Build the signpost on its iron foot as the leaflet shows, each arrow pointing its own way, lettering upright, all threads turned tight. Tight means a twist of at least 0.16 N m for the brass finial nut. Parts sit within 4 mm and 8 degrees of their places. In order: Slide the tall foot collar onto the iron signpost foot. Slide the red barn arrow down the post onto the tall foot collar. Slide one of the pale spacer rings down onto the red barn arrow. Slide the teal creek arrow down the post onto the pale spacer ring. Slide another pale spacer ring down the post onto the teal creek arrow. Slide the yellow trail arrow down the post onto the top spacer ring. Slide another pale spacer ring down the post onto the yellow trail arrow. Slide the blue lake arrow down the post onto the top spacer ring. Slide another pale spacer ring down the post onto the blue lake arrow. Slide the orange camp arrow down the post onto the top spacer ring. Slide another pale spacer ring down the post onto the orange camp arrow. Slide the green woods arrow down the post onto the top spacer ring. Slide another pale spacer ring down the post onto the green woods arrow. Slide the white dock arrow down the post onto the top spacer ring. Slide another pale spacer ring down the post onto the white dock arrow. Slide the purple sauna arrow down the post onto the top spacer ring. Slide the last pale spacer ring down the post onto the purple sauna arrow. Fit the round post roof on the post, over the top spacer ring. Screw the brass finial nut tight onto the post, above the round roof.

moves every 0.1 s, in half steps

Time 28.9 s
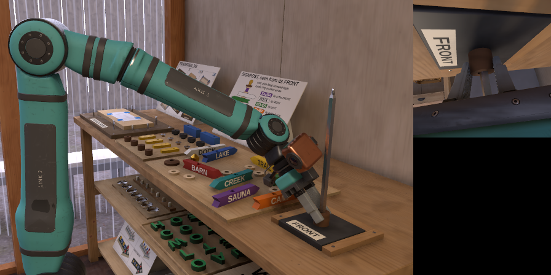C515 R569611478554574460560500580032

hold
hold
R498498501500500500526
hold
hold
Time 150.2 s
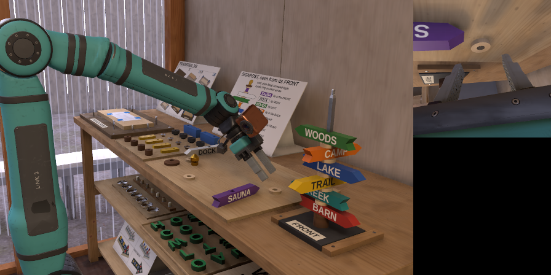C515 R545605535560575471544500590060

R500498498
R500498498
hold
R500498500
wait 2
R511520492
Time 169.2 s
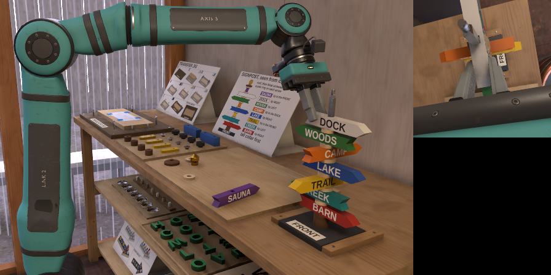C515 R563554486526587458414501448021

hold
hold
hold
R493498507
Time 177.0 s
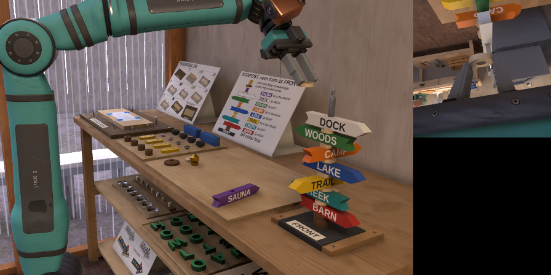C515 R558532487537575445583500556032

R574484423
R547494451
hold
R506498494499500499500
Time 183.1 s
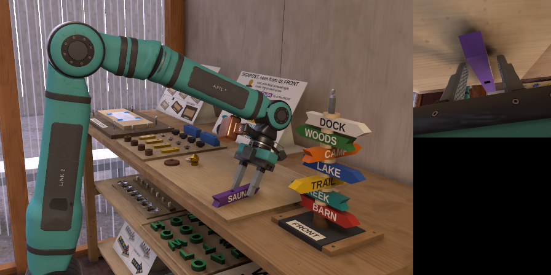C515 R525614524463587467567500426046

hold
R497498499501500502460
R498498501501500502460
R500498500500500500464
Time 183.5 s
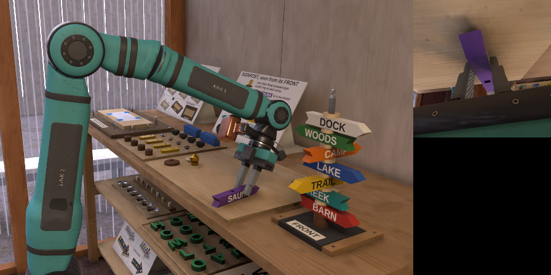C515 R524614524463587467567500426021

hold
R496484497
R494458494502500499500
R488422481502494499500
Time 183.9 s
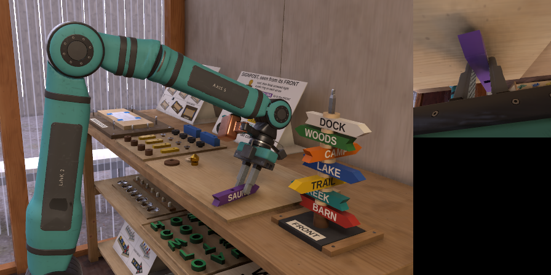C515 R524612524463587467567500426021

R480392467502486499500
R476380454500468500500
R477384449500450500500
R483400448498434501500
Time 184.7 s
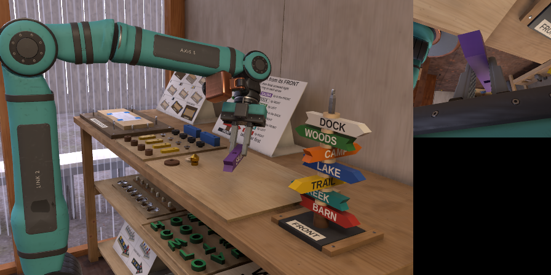C515 R520581510487587453596501474021

R502430458498420500500
R504430458498420498500
R507428458499422497500
R509430460499422497500
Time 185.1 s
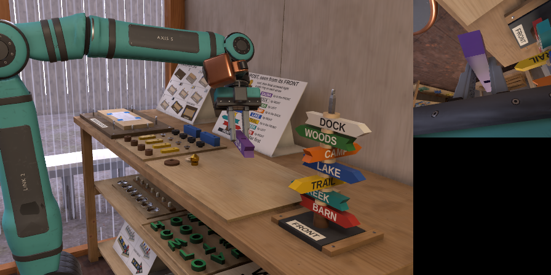C515 R521570503508587452598501519021

R512430460499420497500
R516430462500420497500
R519430463500420497500
R523430465500420497500
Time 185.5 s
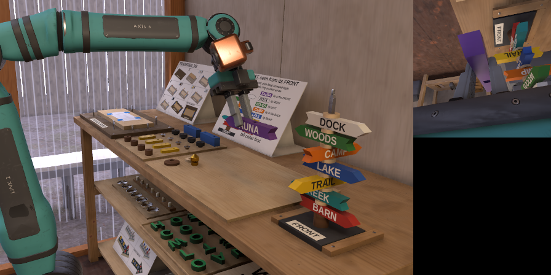C515 R523559497528587460580501560021

R526432466501420497500
R530434467501422497500
R535434468501422497500
R540436468500422498500
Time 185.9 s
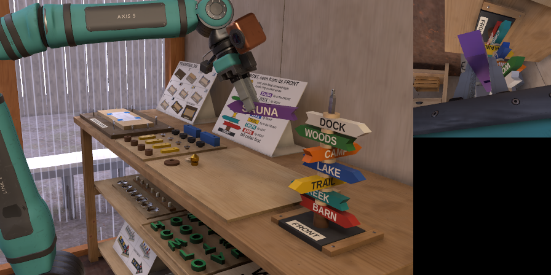C515 R528548491543588477546501589021

R545438471500420498500
R548442472500420498500
R549446473500422498500
R553448473501422496500
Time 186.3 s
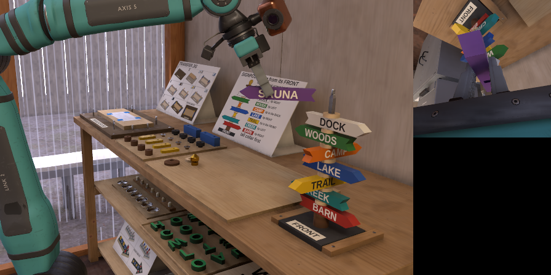C515 R535540487548588496507501600021

R562450473501422498500
R575452469501426498500
R590458462501436498500
R593470453501452498500
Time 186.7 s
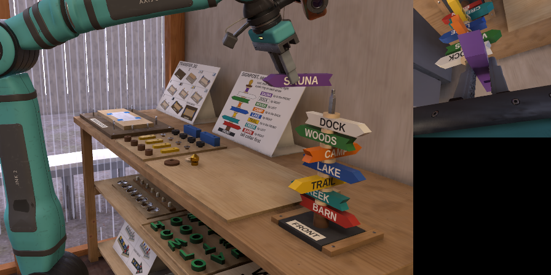C515 R545532483545587517465500594021

R585486448501472499500
R562498455
R531500472499496498500
R510498490
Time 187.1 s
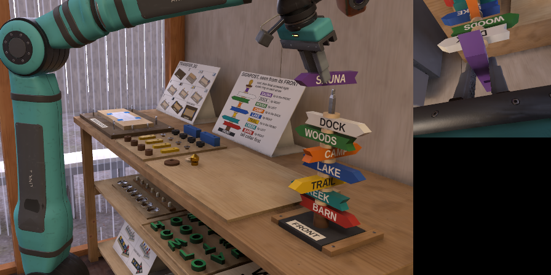C515 R560530475542587525449500586021

hold
R497498500
hold
R497500500
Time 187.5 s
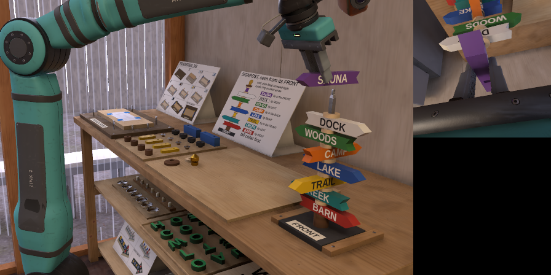C515 R560530474543587524449501586021

R497504503503502500500
R497512503504502499500
R497520503
R497528500
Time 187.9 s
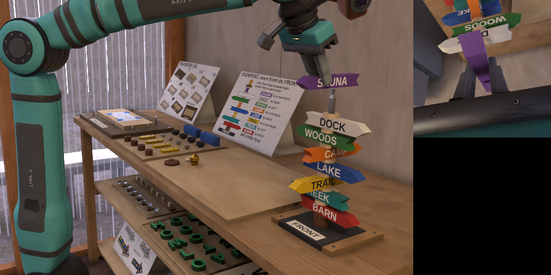C515 R560531475543587525450499586021

R497532500
R497536500
R496540501
R496544501
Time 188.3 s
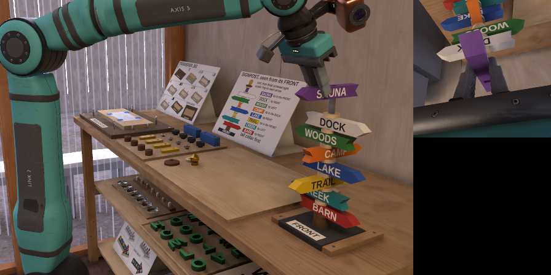C515 R560538475543586526450499587021

R496546501
R497540500
R497526500
hold
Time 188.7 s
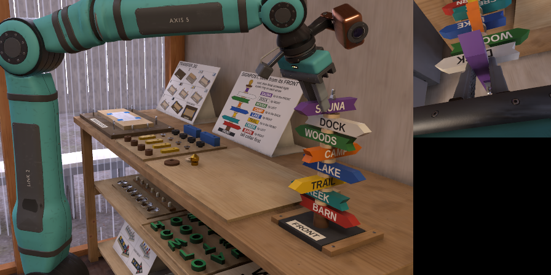C515 R560545475543587526450499586021

hold
hold
R497498500500500500523
hold
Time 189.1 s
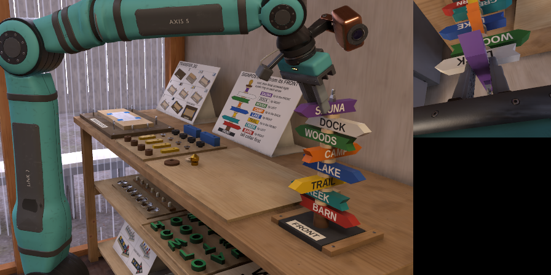C515 R560546475543587526450499586033

hold
hold
R494492502
R484466503
R470438511499500498500
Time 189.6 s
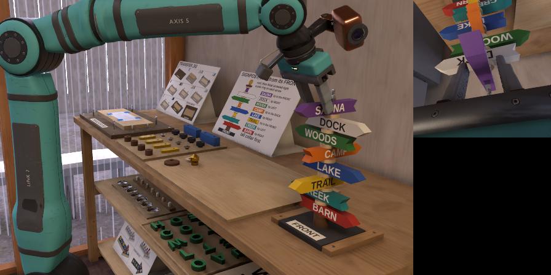C515 R560545475543587526450499586044

R453424543499498498500
R438430582499496498500
R432460618500490497500
R429488638502484496500
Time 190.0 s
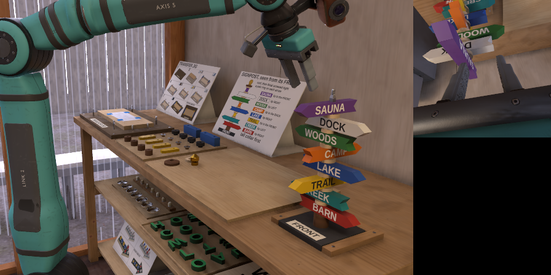C515 R551534485543586526448500586044

R431514644505476496500
R433530644505472496500
R433540642506468495500
R431548641507468496500
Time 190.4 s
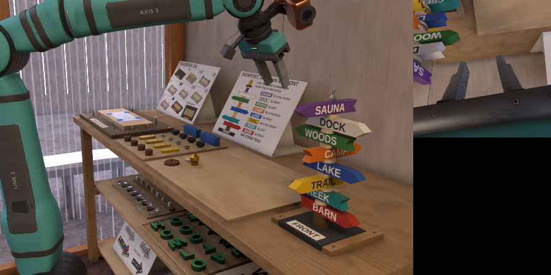C515 R541538509541585533437500577044

R430554638507466493500
R428558637506466494507
R427562634508466494500
R427564631507466497507
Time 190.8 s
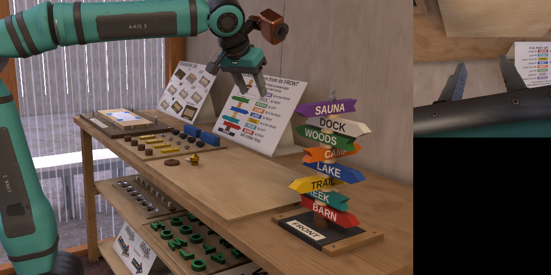C515 R530547531537583543423501564051

R426568629509466496500
R425572626507466497503
R424574623510468497500
R421576621508468498500
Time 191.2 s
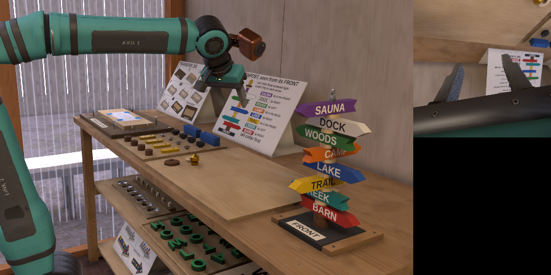C515 R518559552530580552413501549060

R420580619510466498500
R420584617508466499500
R421588612510466499500
R422590608508468499500
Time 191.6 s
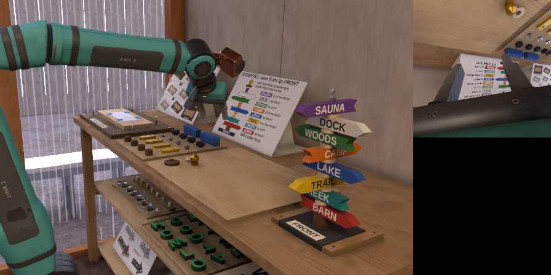C515 R505572572521577560405500532060

R423596604508470500500
R425602599508474500500
R433608592506480500500
R442610580504486500500
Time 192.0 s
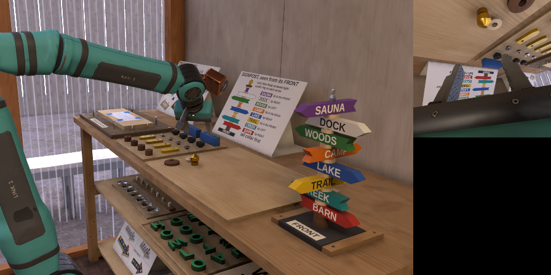C515 R494586587512575565402500519060

R460602562
R475588543502496500500
R487556523
R495528509
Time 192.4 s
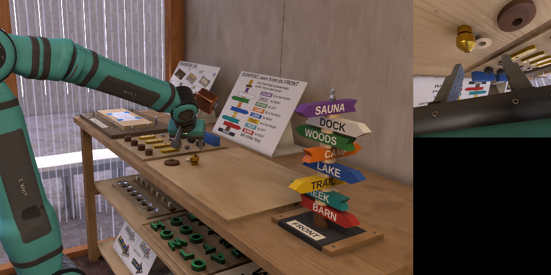C515 R488604597509575566401500514060

hold
hold
hold
hold
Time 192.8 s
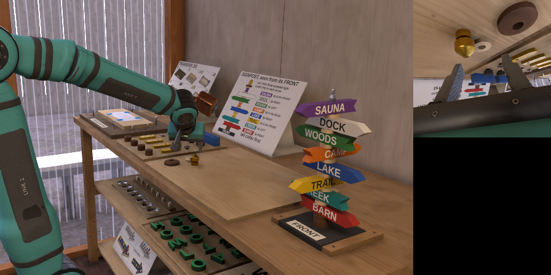C515 R487605598509574566401500514060

R500502502500476500497
R503508508500454500494
R503526519500438500500
R502540529500440500500
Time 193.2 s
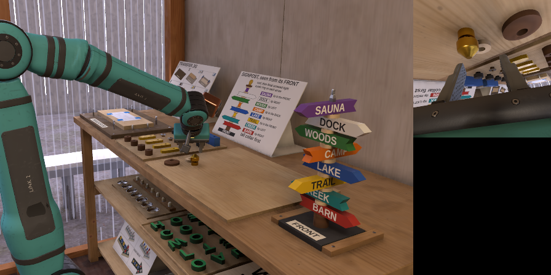C515 R488607600494575566400500490054

R496550532502458501500
R494546530502476501500
R493530519
R495514509
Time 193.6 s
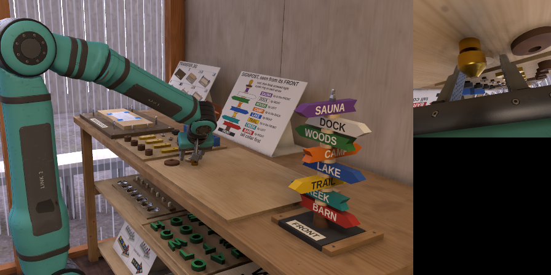C515 R487615604484574565403500476054

hold
hold
R500498500500500500460
R498498499500500500460
R498498499500500500460
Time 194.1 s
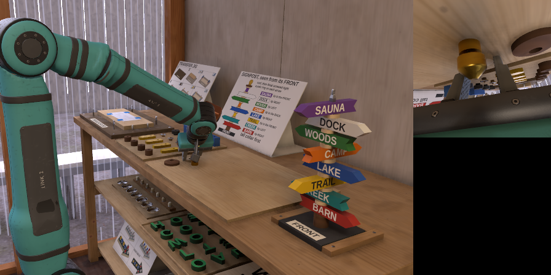C515 R487615604484574565403500476035

R498498499500500500490
R498492499500500500490
R499468497500500500490
R500434496501500498500
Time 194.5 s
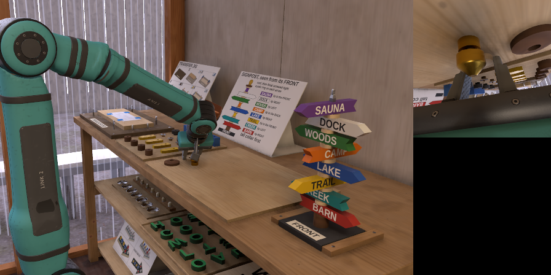C515 R487613604483574565403500476034

R503394490
R507366483501502498500
R516348475500504500500
R523342462500506500500
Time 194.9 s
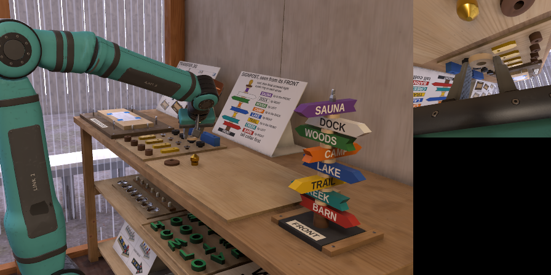C515 R489592602485574565403501477034

R534344450500510500500
R540350438500512500500
R548358424500516500500
R556370414500516500500
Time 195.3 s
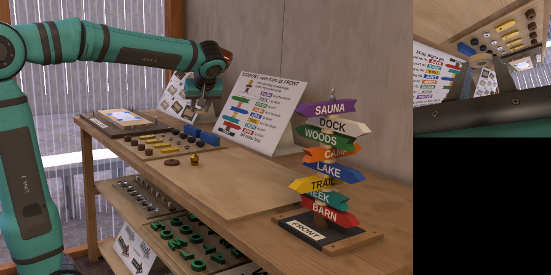C515 R496567591489574566401500484034

R564380402500516500500
R569392393500516500500
R576404384500518500500
R577416378500518500500
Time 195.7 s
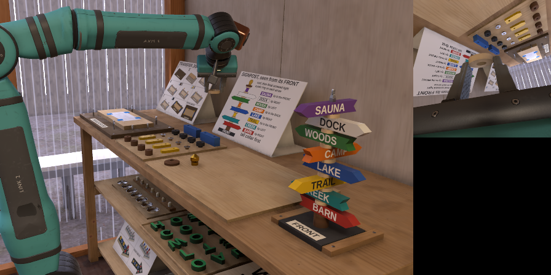C515 R507549574496574567400500493034

R581426374500518500500
R584434372498516499500
R586442367498516499500
R587448364498516499500
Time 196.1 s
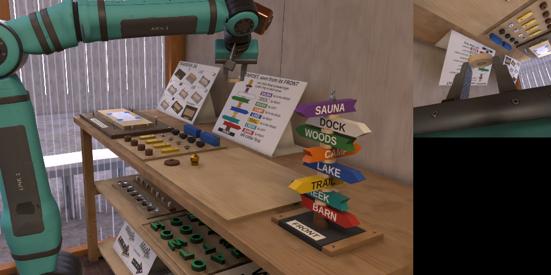C515 R521539553502574567400500503034

R589456361500518500500
R589460362500518500500
R589466361500518500500
R590472359498516500500
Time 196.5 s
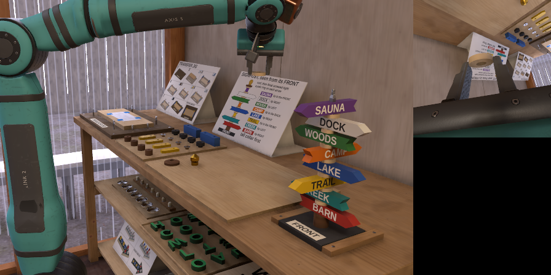C515 R536532530509574567401500513034

R592476358498516498500
R593482358498516498500
R591484357500514498500
R589490359500512500500
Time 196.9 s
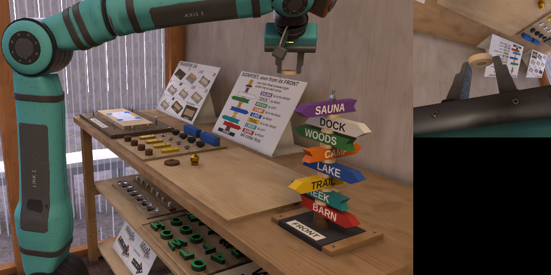C515 R549529510514574566402500520034

R588496361500510500500
R583502369
R571508386
R558514409
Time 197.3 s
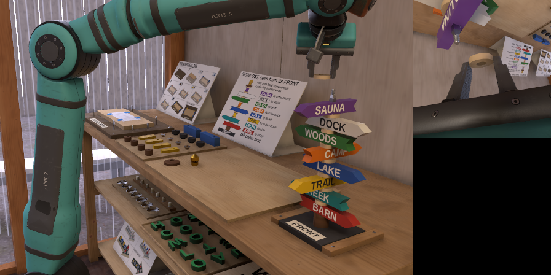C515 R564529486517574565403500525034

R535512442
hold
hold
hold
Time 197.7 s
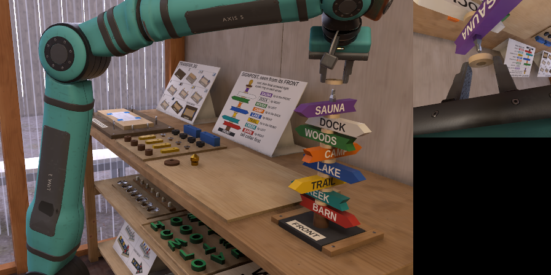C515 R568530480517574565403500525034

R498498500
hold
R498502500
R496506502500500502500
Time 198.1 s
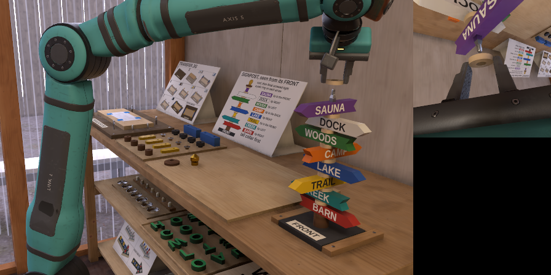C515 R568531480517574565403500525034

R496514502
R496520502
R496526502
R496530502
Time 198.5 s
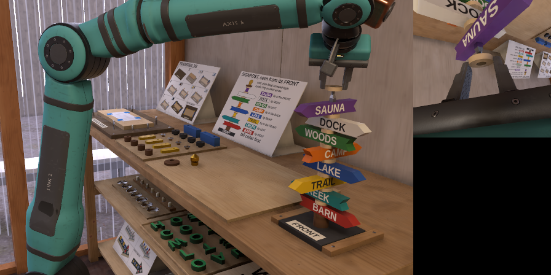C515 R568535481516574565403499525034

R496532500
R498530500
R498524500
hold
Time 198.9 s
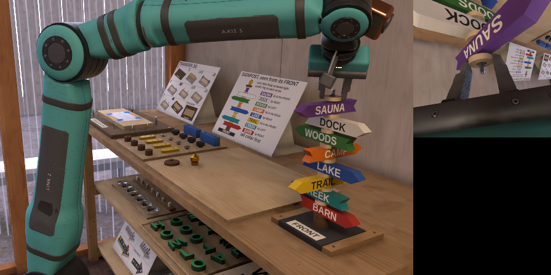C515 R568540481516574565403499525034

R496504500
hold
hold
hold
R496498500500500500523
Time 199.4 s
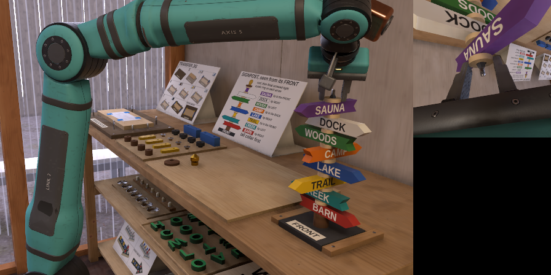C515 R568540481516574565403499525036

hold
hold
hold
R498492504
R494468520
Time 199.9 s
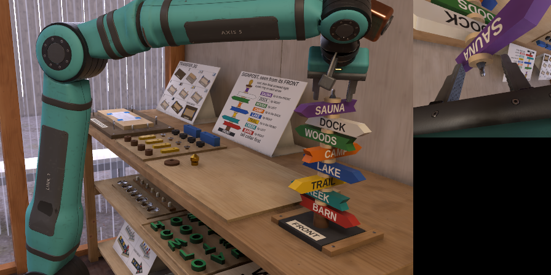C515 R568540481516574565403499525057

R489446542500500498500
R474442583
R461458619498502498500
R447488645496504500500
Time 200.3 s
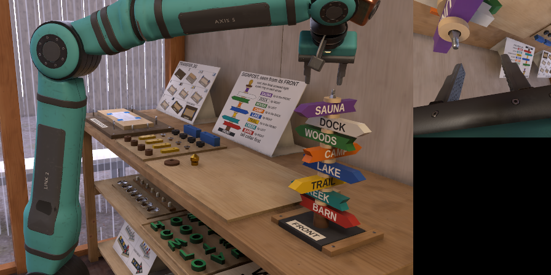C515 R564532495517574565403500525057

R439510651494506502500
R432528645492510502500
R427540640490512502500
R420548636490512502500
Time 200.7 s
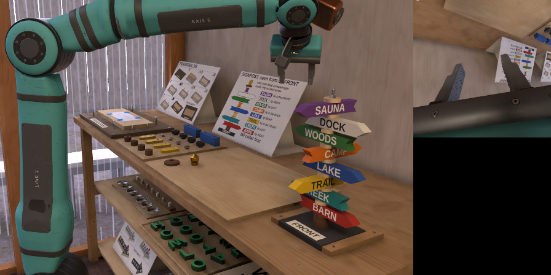C515 R554537519519578560405500530057

R414554631488512502500
R412560627488512504500
R407564622488514504508
R404568617488514505500
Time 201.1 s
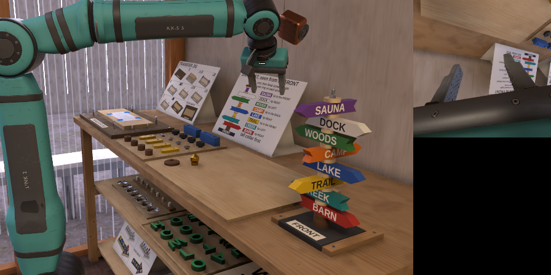C515 R540547540521582553407500537065

R401570612490514505507
R398574606490512505500
R395576602490512505503
R391580597488512505500
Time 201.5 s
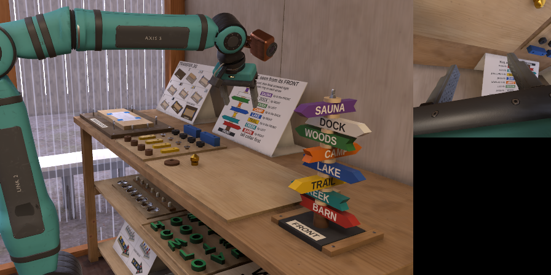C515 R523560557523586546410500544075

R389580594488512505500
R386584590489512505500
R384586586491512507500
R382588579491514507500
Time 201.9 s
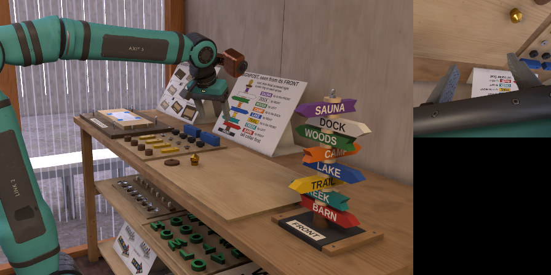C515 R507572571523589539413501549075

R382590576491512507500
R381592571491512507500
R381596568493510505500
R387596561495508505500
